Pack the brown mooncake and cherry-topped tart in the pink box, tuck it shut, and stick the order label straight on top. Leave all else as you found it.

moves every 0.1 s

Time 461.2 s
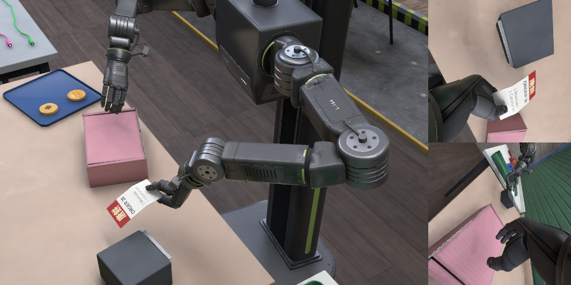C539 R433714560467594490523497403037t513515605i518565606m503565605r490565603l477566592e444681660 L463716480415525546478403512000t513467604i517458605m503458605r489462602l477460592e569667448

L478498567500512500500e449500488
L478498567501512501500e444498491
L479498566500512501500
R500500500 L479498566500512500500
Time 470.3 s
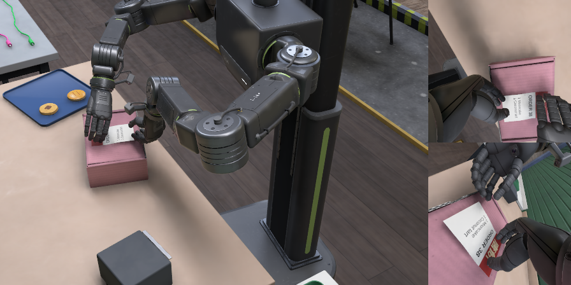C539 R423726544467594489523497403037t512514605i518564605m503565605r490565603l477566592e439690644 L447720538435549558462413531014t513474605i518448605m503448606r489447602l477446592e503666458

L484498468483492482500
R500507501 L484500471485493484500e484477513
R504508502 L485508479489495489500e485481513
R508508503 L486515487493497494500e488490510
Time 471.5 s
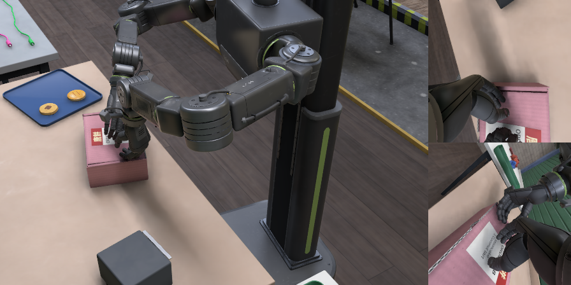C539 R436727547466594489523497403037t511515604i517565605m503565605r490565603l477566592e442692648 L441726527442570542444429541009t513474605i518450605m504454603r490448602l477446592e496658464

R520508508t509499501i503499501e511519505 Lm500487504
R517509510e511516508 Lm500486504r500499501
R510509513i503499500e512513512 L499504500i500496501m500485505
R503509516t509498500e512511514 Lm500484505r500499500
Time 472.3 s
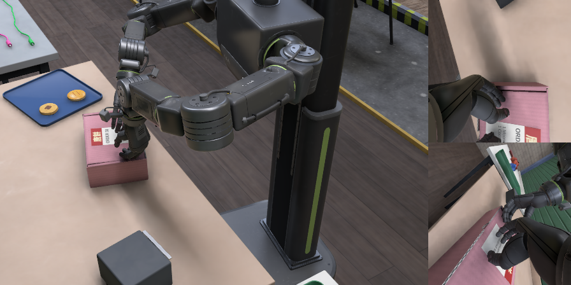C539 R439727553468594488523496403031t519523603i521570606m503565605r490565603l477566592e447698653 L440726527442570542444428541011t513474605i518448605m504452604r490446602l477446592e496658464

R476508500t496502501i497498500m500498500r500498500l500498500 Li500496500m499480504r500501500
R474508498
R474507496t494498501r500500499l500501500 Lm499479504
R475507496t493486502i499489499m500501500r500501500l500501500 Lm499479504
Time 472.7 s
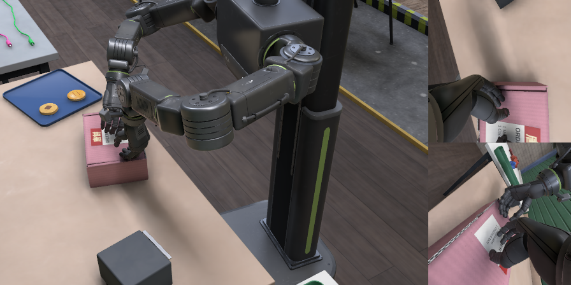C539 R432727552468594489523496403029t516526603i518573605m503563605r490564602l477566592e446697652 L440726527442570542444428541012t513474605i517447605m504451604r490447602l477446592e496658464

R475507496t495484502i499488500l500501500 Lm499478504
R476506496t495483502i499486500 Li501497501
R477507497t496485501i499486499 Lm499477504
R480505498t497488501i499485499 L500504499m498476504
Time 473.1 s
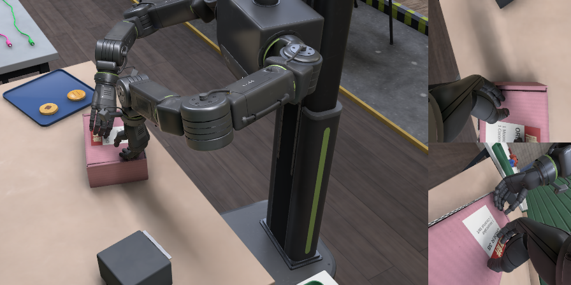C539 R425727550468594488523496403043t510511604i517569605m503564605r489565603l477566592e445697650 L440726527442570542444428541012t513474605i518447605m504451604r490447602l477446592e495658464

R485495501t499492500i500484498 L500496499i500498501
R490482506e495487503 L501486497m498476504
R492472521t502505500i501492499 L504475488i500501500m499478503
R494466538t503508500i500505501 L508467476i500502500e522480486
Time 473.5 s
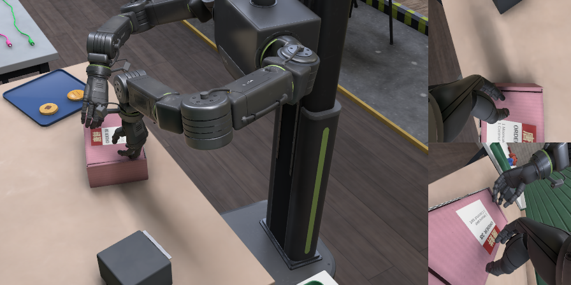C539 R420721555468594489523497403039t511508605i518555604m503564605r489565603l477566592e443693651 L440720524442570542443429541024t513474605i518446606m502429608r490447602l477446592e497656463

R492468552i500508501 L511465465m501505500e531475482
R490472558t501504500i500508501 L511469461i500502499m501516498e534480481
R490478552 L509476464m501518497e531482485
R492484541t500501500 L507483471m501512498e523485491
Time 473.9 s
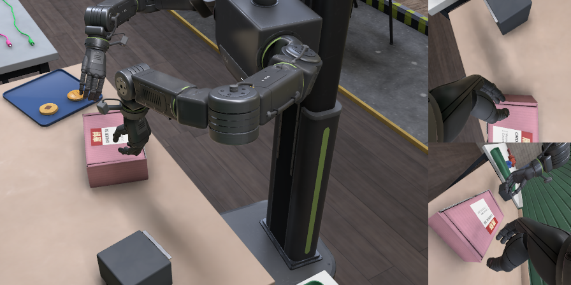C539 R417711573467594489523497403037t512513605i518564605m503564605r490565603l477566592e450684666 L443710512442570542444428541015t513474605i518448605m503444606r490447602l477446592e509649456

R495491524 L504491483m500506499e513489496
L502496492
hold
R501500501
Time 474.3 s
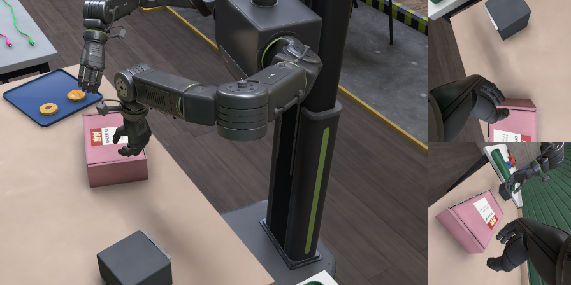C539 R416710577467594490523497403037t512514605i518564605m503564605r490565603l477566592e453681670 L444708509442570542444428541013t513474605i518448605m503447606r490447602l477446592e512646455

hold
R502500498
R503503489
R504506476
R506511461
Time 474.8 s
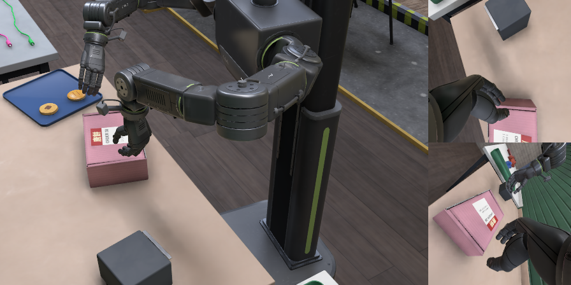C539 R416711574468594490523497403037t512514605i518564605m503564605r490565603l477566592e451683668 L444708509442570542444428541013t513474605i518448605m503447606r490447602l477446592e512646455

R508514449
R509515442
R509516440
R509520447
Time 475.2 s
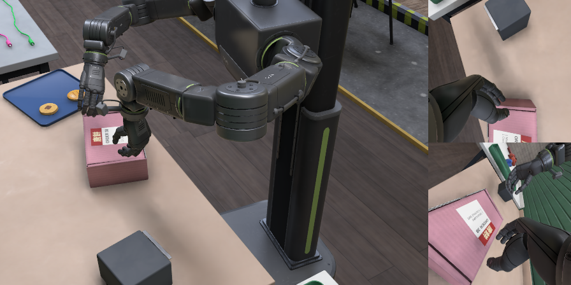C539 R418716555468594490523498403037t512514605i518564605m503564605r490565603l477566592e443690652 L444708508442570542444428541013t513474605i518448605m503447606r490447602l477446592e512646455

R508523457e491516462
R505524474e497512478
R503523488
R502519497
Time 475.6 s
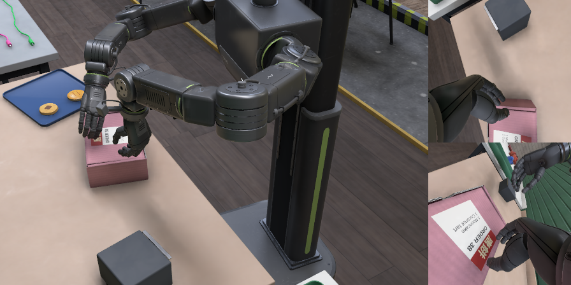C539 R420725544468594490523498403037t512514605i518564605m503564605r490565603l477566592e441695642 L444708508442570542444428541013t513474605i518448605m503447606r490447602l477446592e512645455

R501514500
R501508501
R500506501t501501500
R499495502i501501500
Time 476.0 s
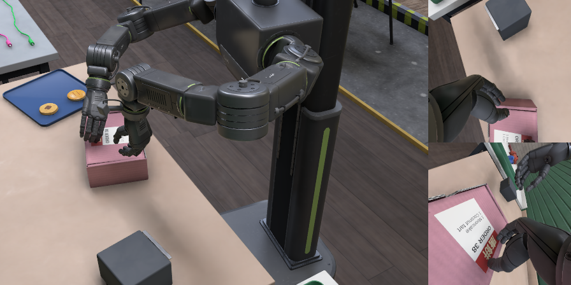C539 R421727544467594490523497403038t511513604i517564605m503564605r490565603l477566592e441696642 L444708509442570542444428541013t513474605i518448605m503447606r490447602l477446592e512646455

R498482506t503501500i501501501
R495471521t502501500i501501501
R493466539
R491469553i500499500
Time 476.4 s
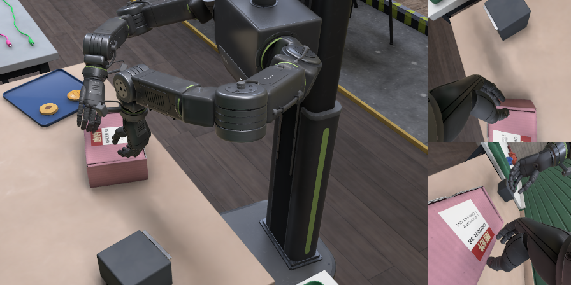C539 R419719550467594490523497403037t513514604i518565606m503564605r490565603l477566592e441692647 L444708508442570542444428541013t513474605i518448605m503447606r490447602l477446592e512646455

R489473558t499500500
R489478552
R491483541
R495490525
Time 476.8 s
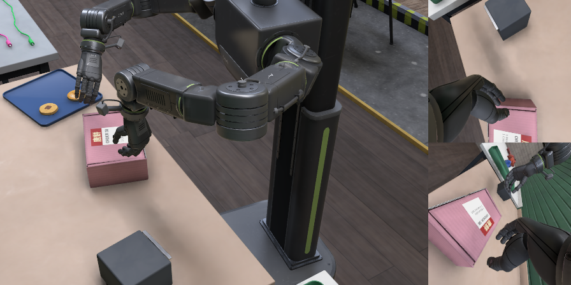C539 R415711568467594489523497403037t512515604i518564606m503564605r490565603l477566592e447685662 L444708509442570542444428541013t513474605i518448605m503447606r490447602l477446592e512646455

hold
hold
hold
R501499500
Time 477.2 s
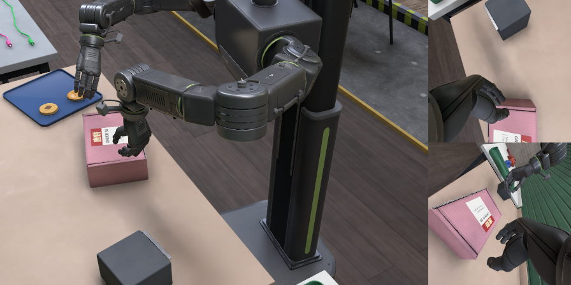C539 R414710571468594490523497403037t512515604i518564606m503564605r490565603l477566592e448684664 L444708508442570542444428541013t513474605i518448605m503447606r490447602l477446592e512646455

hold
hold
hold
hold
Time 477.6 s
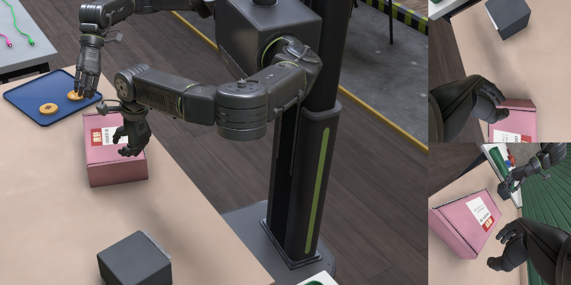C539 R414710571468594490523497403037t512515604i518564606m503564605r490565603l477566592e448684664 L444708509442570542444428541013t513474605i518448605m503447606r490447602l477446592e512646455

hold
hold
hold
hold
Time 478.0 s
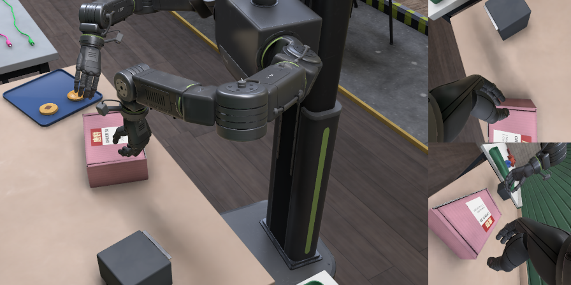C539 R414710571468594490523497403037t512515604i518564606m503564605r490565603l477566592e448684664 L444708509442570542444428541013t513474605i518448605m503447606r490447602l477446592e512646455

done
